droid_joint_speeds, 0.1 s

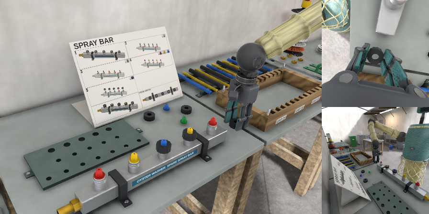R joints 138 52 28 127 -78 -58 -18, 577 -303 67, 0 0 -100, 96 -29 0, 41. Torso joints 634. Base. Camera 273 530 613, 52 -68 -52, -77 -63 6

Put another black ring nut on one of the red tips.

[-0.05, 0.04, 0.25, 0.01, 0.02, -0.22, -1.86, 0.75, 0.005, 0.000, 0.000, 0.00]
